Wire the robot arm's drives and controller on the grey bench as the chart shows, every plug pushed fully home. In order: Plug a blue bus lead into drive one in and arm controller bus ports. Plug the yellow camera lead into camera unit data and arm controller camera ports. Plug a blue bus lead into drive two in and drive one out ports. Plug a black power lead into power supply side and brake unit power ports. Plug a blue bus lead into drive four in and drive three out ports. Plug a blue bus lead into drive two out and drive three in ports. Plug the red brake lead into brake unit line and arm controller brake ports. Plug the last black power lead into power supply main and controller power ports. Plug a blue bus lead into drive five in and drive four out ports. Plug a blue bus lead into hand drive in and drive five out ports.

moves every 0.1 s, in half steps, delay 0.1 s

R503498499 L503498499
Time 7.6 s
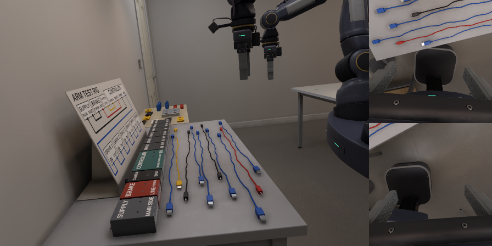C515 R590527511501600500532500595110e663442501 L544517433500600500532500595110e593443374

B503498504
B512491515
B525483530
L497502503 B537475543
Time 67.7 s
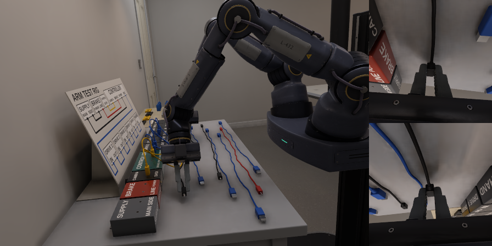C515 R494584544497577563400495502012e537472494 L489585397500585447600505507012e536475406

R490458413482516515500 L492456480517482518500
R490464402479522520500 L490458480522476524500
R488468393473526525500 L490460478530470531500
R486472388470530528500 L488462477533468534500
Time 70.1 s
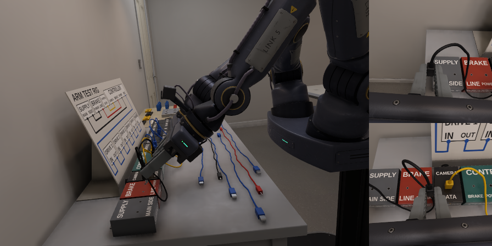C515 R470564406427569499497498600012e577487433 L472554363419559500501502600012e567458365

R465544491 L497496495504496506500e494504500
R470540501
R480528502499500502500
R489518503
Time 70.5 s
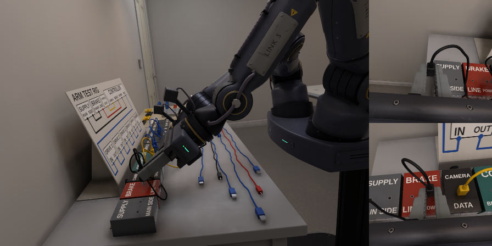C515 R464573404426567499498500600012e571496432 L471554362418557499499500600012e567458365

hold
hold
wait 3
R501498504
R502498507 L501498504
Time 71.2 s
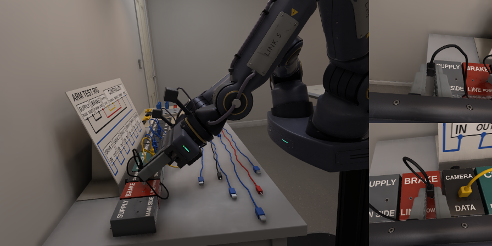C515 R463573404426567499498500600012e571497432 L471554362418557499499500600012e567458365

hold
hold
L503496503
hold
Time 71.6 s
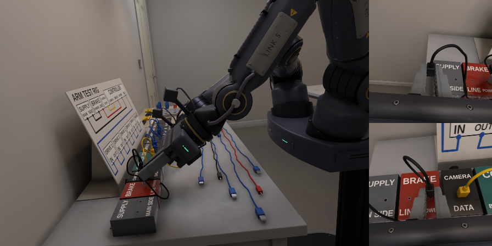C515 R463573405426567499498500600012e571497432 L471554362418557499499500600012e567458365

R502500501
R500504500
R500508500
R500512500
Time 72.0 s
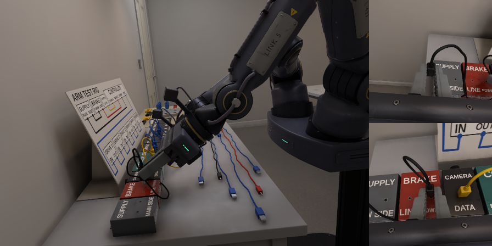C515 R463575405426567499498500600012e570498431 L471554363418557499499500600012e567458365

R503512499
R502514501
R502512501
R502512501
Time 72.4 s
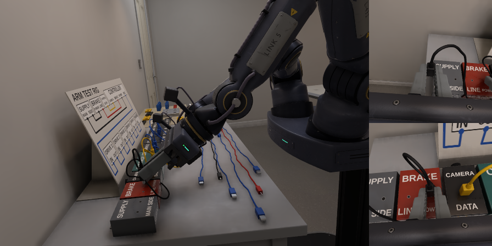C515 R463577404426567499498500600012e570500431 L471554363418557499499500600012e567458365

R502510501
hold
hold
R500512500499500497500
R500516500
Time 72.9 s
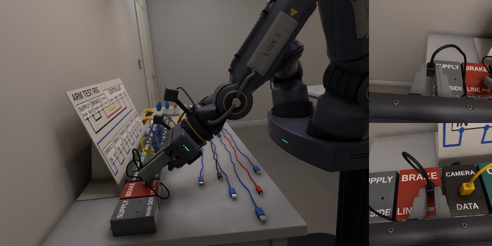C515 R463578404425567499499500600012e570501431 L471554363418557499499500600012e567458365

R500520500499500496500
R500524500
R499524502
hold
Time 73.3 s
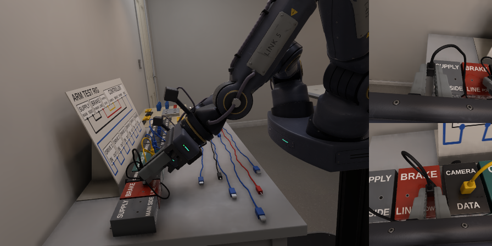C515 R463579404426567500499500600012e570502431 L471554363418557499499500600012e567458365

hold
hold
R502508501499500497500
R502502501499500497512
R502500501
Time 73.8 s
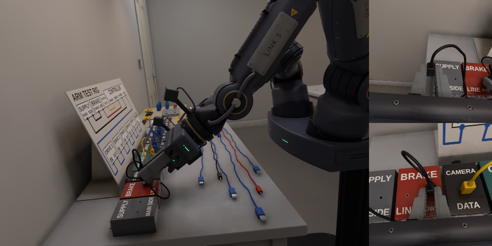C515 R463579404426567500499500600012e570502430 L471554363418557499499500600012e567458365

hold
hold
R501498503
hold
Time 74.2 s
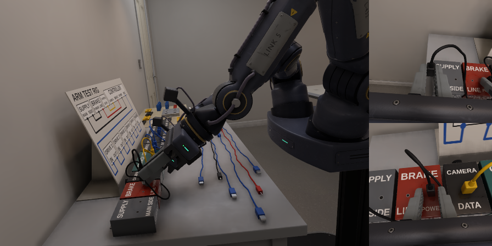C515 R463579404426568499499500600024e570501431 L471554362418557499499500600012e567458365

hold
hold
R510492501
R520486502
R537476502503498499500
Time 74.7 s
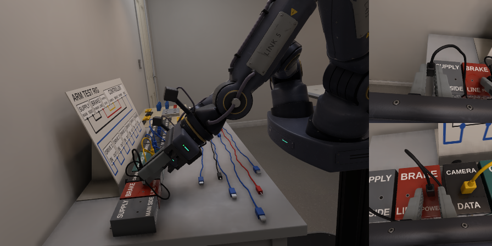C515 R464578404426568499499500600024e571499431 L471554363418557499499500600012e567458365

R554466503506494496500
R572454504512488489500
R579448511518482483500 L501498503
R574454532524478478500 L500500506
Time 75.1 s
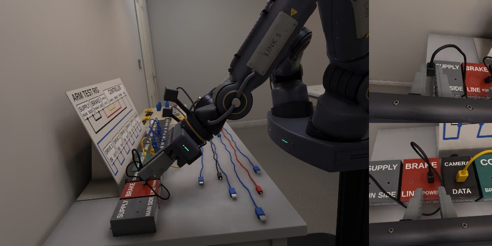C515 R475571405430571499493494600024e579486433 L471554363418557499499500600012e567458365

R561466558524474476500 L501502509
R541484589525476474500 L502502513
R525496613525476474500 L503502516
R515506624524476476500 L501502517
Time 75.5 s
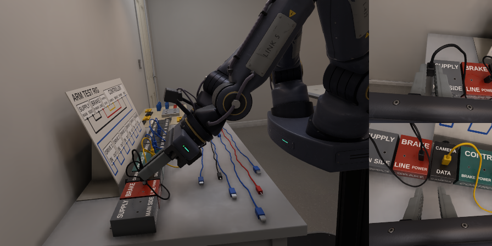C515 R486565418443582501474480595024e575468446 L471555364418557499499500600012e565458367

R515506624524476478500 L501502517
R516504627524478478500 L503502518
R515504629524478476500 L503502518
R515504624524478478500 L501502517
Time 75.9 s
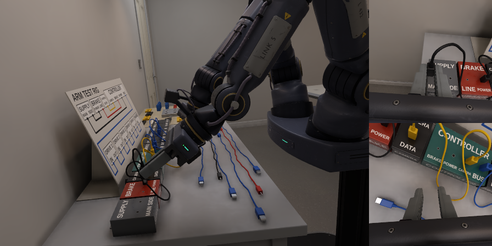C515 R489567443456589507455471584024e566459463 L471556367418557499499500600012e564458369

R513504624524478478500 L501504517
R515504624524478478500 L503504516
R514504626524478476500 L503502516
R515504629524478476500 L501502515
